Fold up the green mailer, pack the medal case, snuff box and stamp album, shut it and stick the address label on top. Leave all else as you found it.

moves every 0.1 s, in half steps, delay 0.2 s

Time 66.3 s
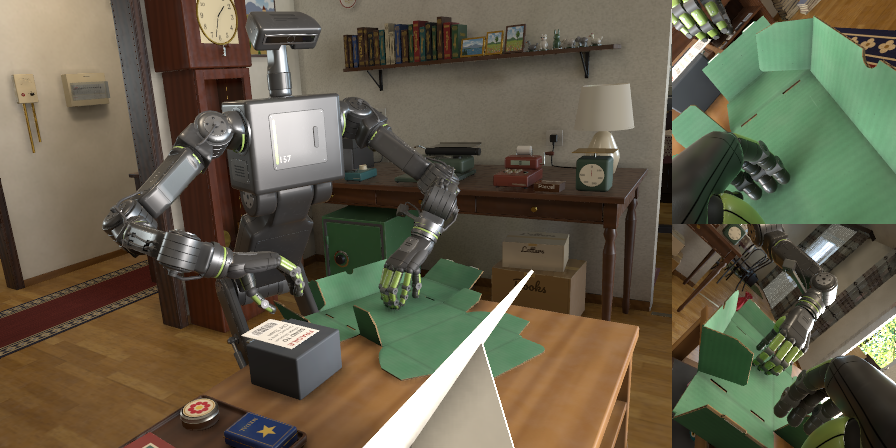C514 R471599500544590507577459549040t515519624i521574626m504574626r487574622l472576609e388567539 L533617535500600500581500558061t515491624i521416625m504415625r488415622l473415611e569572620

R514534508t500504500i500494500m500494500r500494500l500495500 Ll500497499
R512532507503500499500i500494500m500494500r500494500l500495500
R512532507503500499500t500504501i500494500m500494500r500494500l500495500 Ll499495498
R510524506501500498500t500504500i500494499m500494499r500494500l500495500 Lt495492500
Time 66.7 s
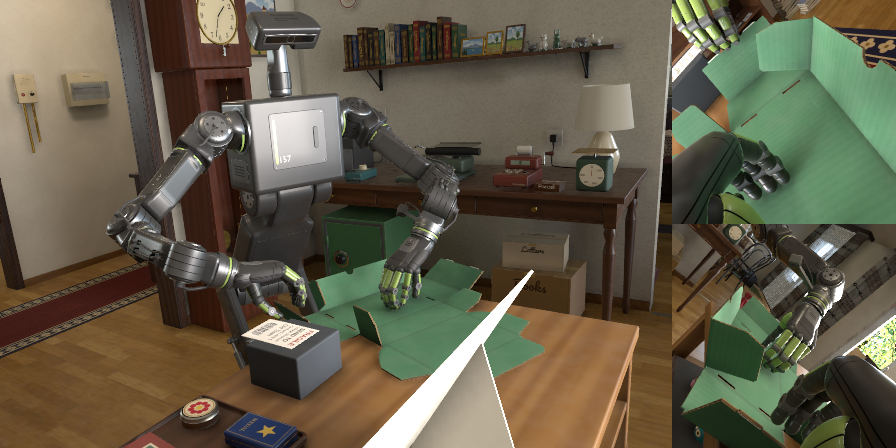C514 R473605502545589508576458549025t515525624i521565626m504566626r487565622l472568609e389570540 L533617535500600500581500558061t515491624i521416625m504415625r488415622l474417611e569572620

R506512502t500505500i500494500m500494500r500494500l500495500
R503504499t500506500i500495500m500495500r500494499l501495500
Rt500505500i500495500m500495500r500494499l501495500
Rt500505500i500494500m500495500r500494500l500495500 Lt496492500
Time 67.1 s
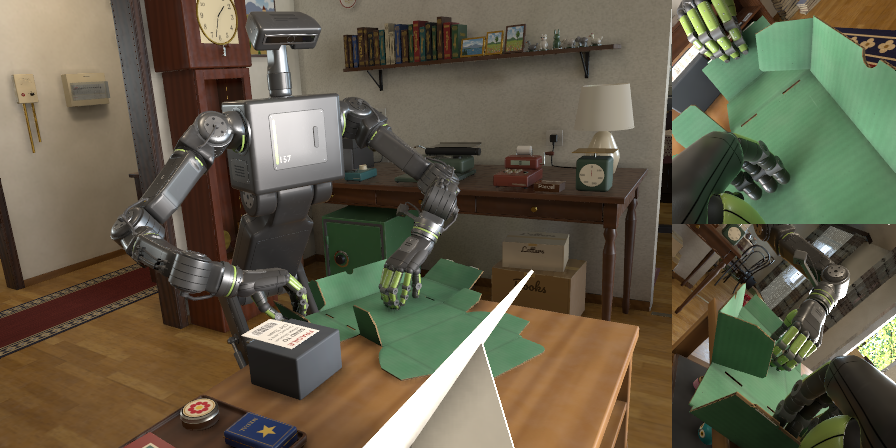C514 R474608503546589508576456549013t515530625i521558626m504558625r487558622l472562609e391572541 L533617535500600500581500558061t515491625i521416625m504415625r488415622l473416611e569572620

Rt500506500i500494500m500495500l500496500
Rt500506500m500496500l500496500 Lm500500502
Rt500502499m500499499l500494500
R504500502498500506500t501509497i500495498m500498499r501497499l500494500
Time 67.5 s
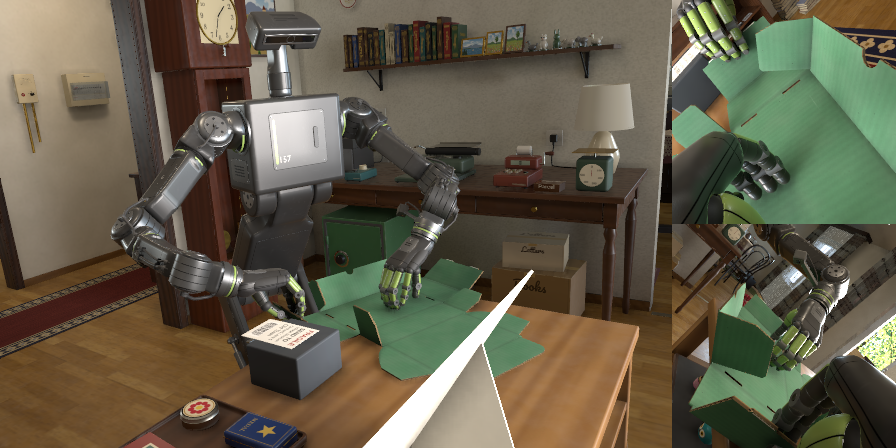C514 R474608502545589508576456549001t515536625i521552626m504552626r487552622l472556609e391572541 L533617535500600500581500558061t515491625i521416625m504415625r488415622l473416611e569572620

R511492505492500514500t501516493i499491496m500496497 Lm500500501
R516482509486500522500t502521491i499490495m500495497r501496498
R521472513482500527500t502520492 Lt496492499
R524468516481500529500t502521492i499490496m500496498r500497499
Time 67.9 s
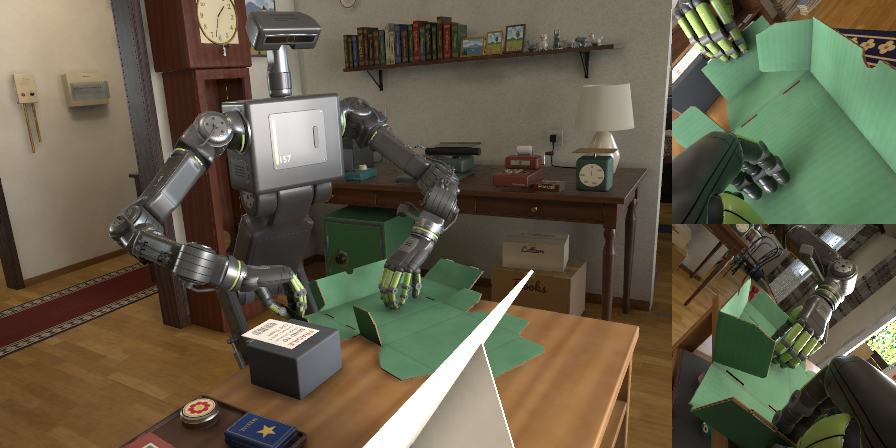C514 R475607503539592505579464550000t515537624i521550625m504551625r488551622l472550609e390571541 L533617535500600499582501558061t515491625i521416625m504416626r488415622l473416611e569572620

R527464518481500529500r500498499
R529466519484500528500
R529472519484502528500r501497499
R531478519482502527500
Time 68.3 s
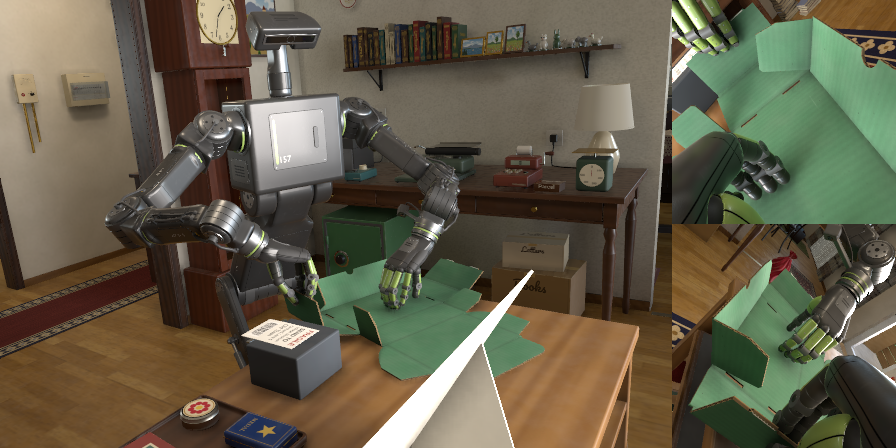C514 R480600506518598491583489554000t515537624i521550625m504551625r487551622l472550609e391565536 L533617535500600499582501558061t516491624i521416625m504415625r488415622l473416611e569572620

R534478523482500527500
R539478527485500526500 Lt497491500
R542478529486500522500
R544482529489500517500
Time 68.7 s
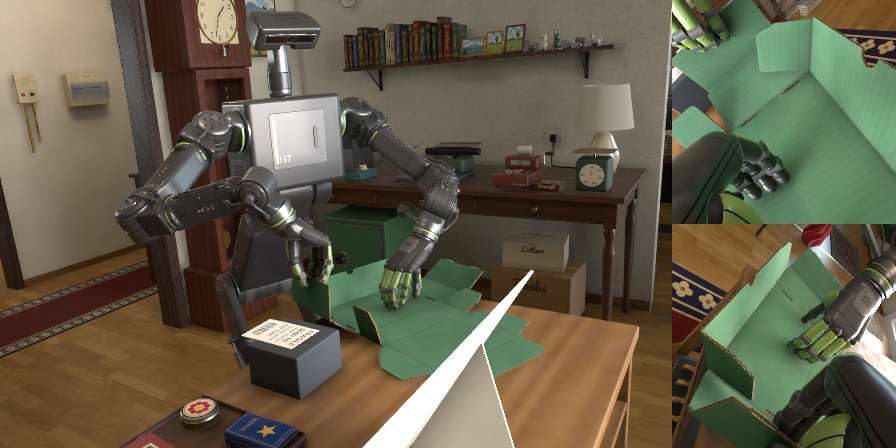C514 R485594510498598478583514554000t515537624i521550625m504551625r488551622l472550609e399561531 L533617535500600499582501558061t516491624i521416625m504415625r488415622l473416611e569572620

R545488532494502508500
R544492529e541496491 Lm499501501
R542498529t503521492i500492497m501497499l501496499e535496493
R530502521
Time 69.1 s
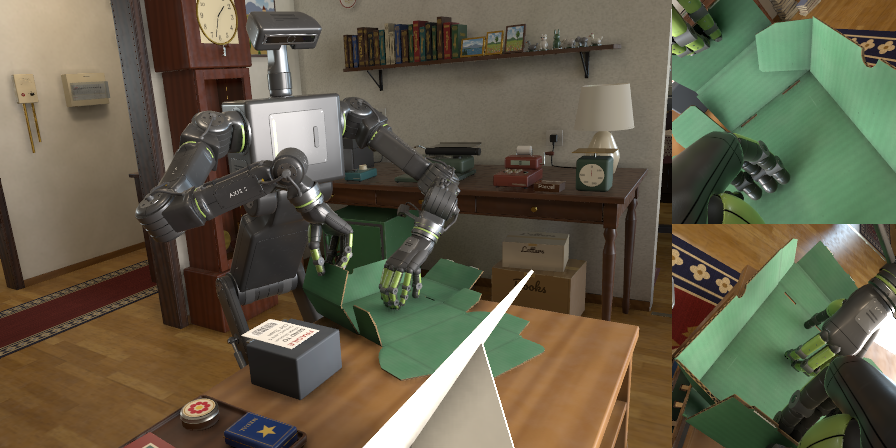C514 R494590516488595471581526552000t515536624i520549625m504550624r488551622l472552610e411560527 L533617535500600499582501558061t516491624i521416625m504415625r488415622l473416611e569572620

R515504511i499493497l502494498
Rm500498499
R502506501
Rt504522492 Lt497491500m500501501
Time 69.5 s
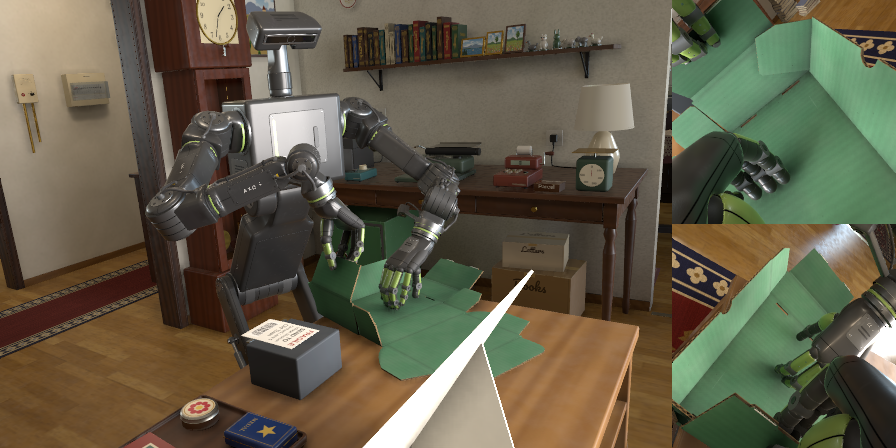C514 R499589519488595471581527552000t515536624i521548625m505550625r488551622l472553611e417560525 L533617535500600499582501557061t515491624i521416625m504415625r488415622l473416611e569572620

L502502501500500500500t497490501
hold
Ri500494497 Lt500499501
Ri500491496 Lt501505500
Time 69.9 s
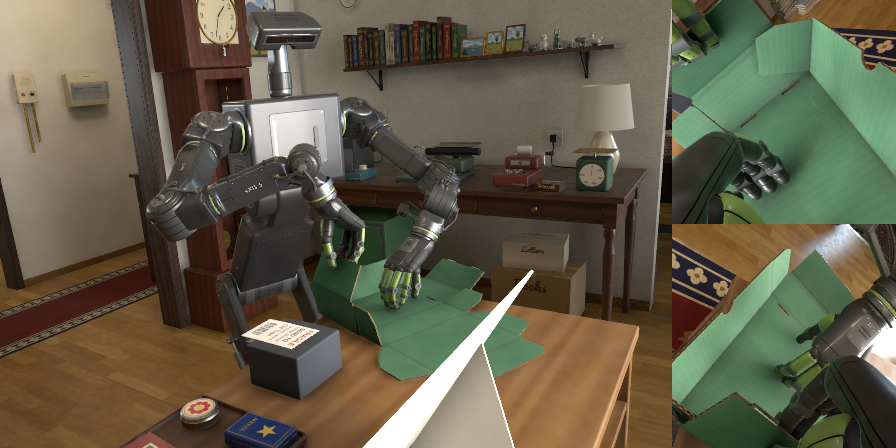C514 R499590519488595471581526552000t515537624i520549625m504550625r488551622l472552610e417560525 L533617535500600500582500557054t513484625i521416625m504416626r488415622l473416611e569571620

Rt502520492 L498506504t502507500
L499500502t502507499m500499499
L501500503t502506499
hold
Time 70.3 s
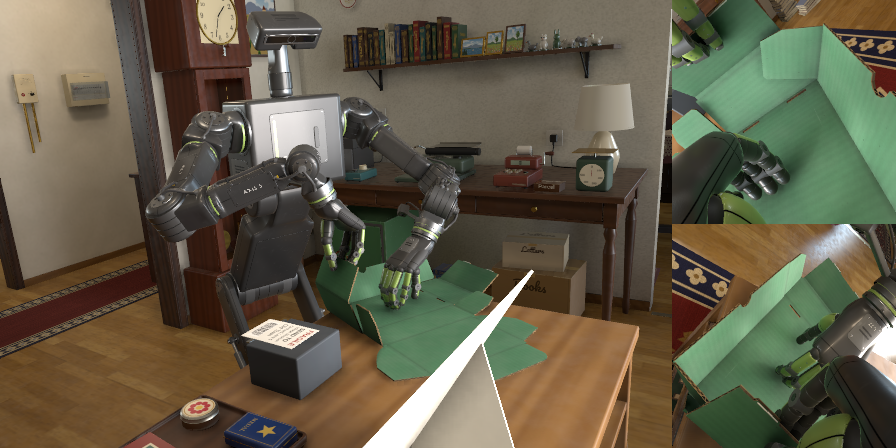C514 R499590519488595472581526552000t516537624i521550625m504551625r488550622l472551610e417560526 L533617535500600499582500557057t514488625i521416625m504417626r488415622l473416611e569572620

Lt500501500
Lt500499500
R499502502t501517494r500498499 Lt500501500i500498500m500497500r500498500l500498499
R496502498t501508498i499495499m500499500r500499499l500499500 Lt500507500i500492500m500490500r500492500l500493498
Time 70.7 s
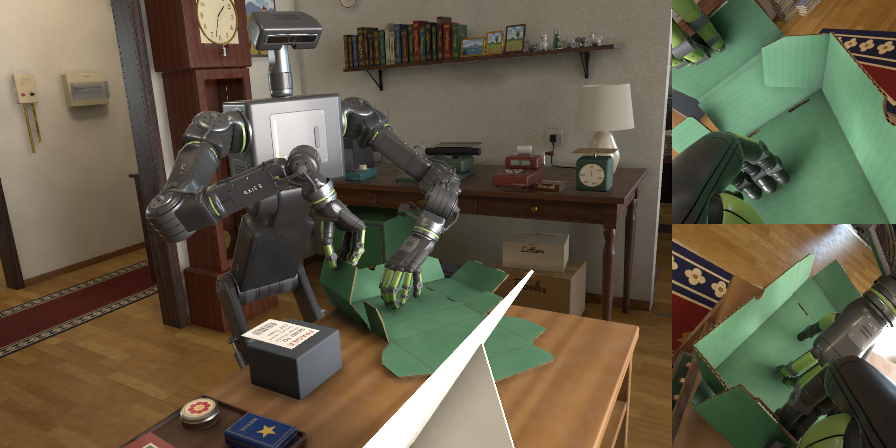C514 R500590519488595472581526552000t516538624i522551626m504551625r488550622l473548609e417560526 L534616535500600499582501557062t515492624i521416625m504416625r488415622l473416610e569571620

R490500494t500499500i500501500m500501500r500501500l500501500 Lm500490500
R484498491t500498500i500504500m500503500r500503500 Ll499493498
R480494490t500496499i500504499m500505499r500505500l499505500 Lm501496500l499495498
R479482489t500488499i501517499m500515500r500517501l499517501
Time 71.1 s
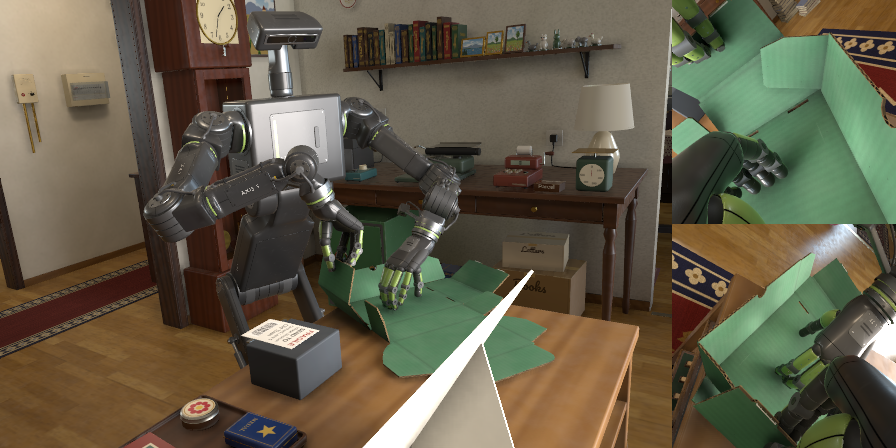C514 R498590518488595472582526552001t516536625i521551626m504551625r488550621l473548609e416560526 L534616535500600499582501557075t515498624i521408625m504407625r488407622l473410609e569571620

R478466486501500498500t499476499i500526498m500519500r500527501l499530501 Lm500500501
R479460487504500495500t499469501i500534500m500530501r500531500l499532501 Lm500502500
R484462491506500492500t499479500m500522501l500523499
R496478494508500492500m500516500r500513499l502511498 Lm500502500
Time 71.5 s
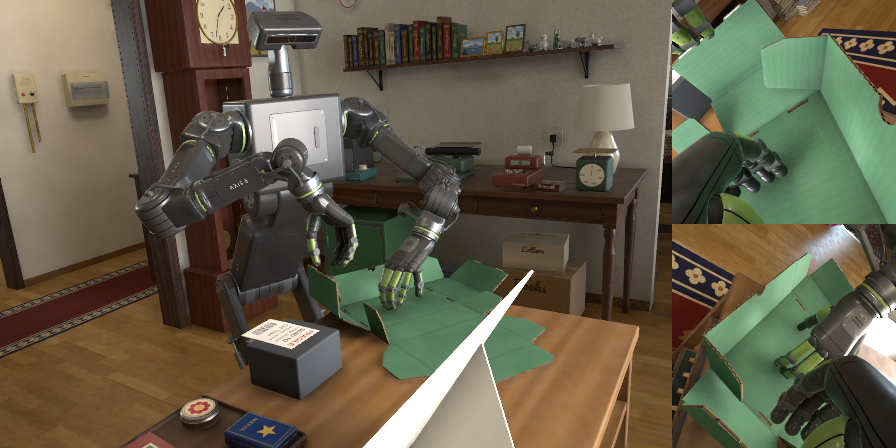C514 R494585515489596473582524552037t516518624i522573625m504569625r488573623l471573611e412557525 L534616535500600499582501557078t515499624i521408625m504405625r488407622l473409608e569571620

R507498499509502495500t500498500l502506498
R519510501510502496500 L500494504
R524516504510502496500l500503499 L503486508502498501500
R528518505510504496500m500501500 L517472522502490501500
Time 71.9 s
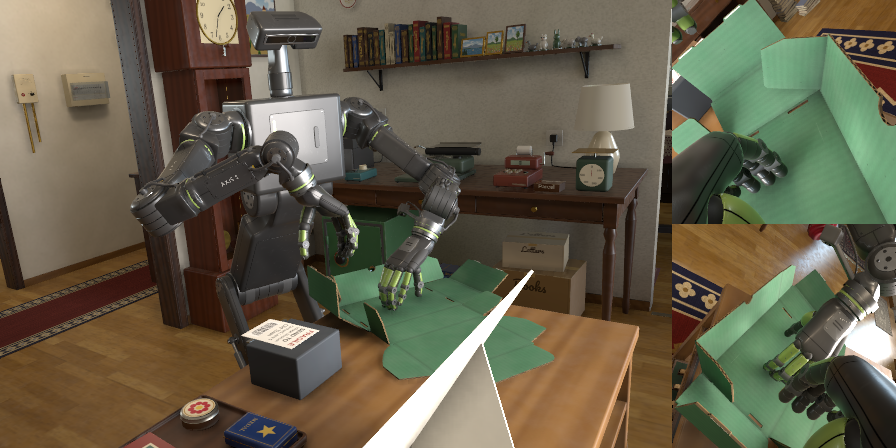C514 R493581514494598479583517553072t515503624i521590626m504590625r488590622l473591609e410556525 L533616535500600499582500557077t515499624i521408625m504407625r488407622l473409608e569571620

R529522508510504498500 L532462537500476500500
R535528515508502497500 L533456544500466500500
R544534519508502497500 L525452543499464502500
R549544523508502497500 L513452542498464504500
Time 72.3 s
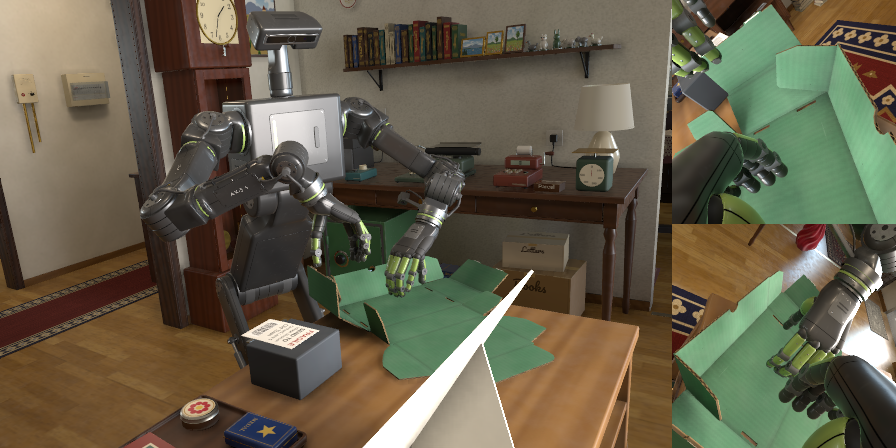C514 R500585515496599487585510552073t515503625i521590626m504591625r488591622l473593608e414559525 L538609540500600500574500567077t515499624i521408625m504407625r488407622l473409608e573570626

R551552523506502496500 L505452541497464503500
R548564520508502497500 L499460545497464503500
R544574519510502498500 L495472548497464503500
R537578515510502498500 L488488554497462503500
